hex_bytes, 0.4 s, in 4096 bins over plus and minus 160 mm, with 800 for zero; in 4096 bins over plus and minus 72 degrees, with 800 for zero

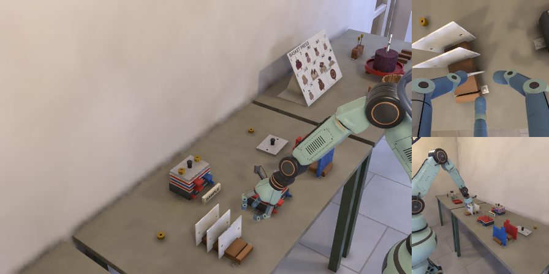R 135 1135 1184, -49 86 12, 87 49 7, 42, tips 0 -29 147, 25 14 147, -25 15 147. Base. Camera 1269, -1 57 82, 100 2 0

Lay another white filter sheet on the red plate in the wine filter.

65254187D71B6066F4B3F800800800800800800800800800800800800
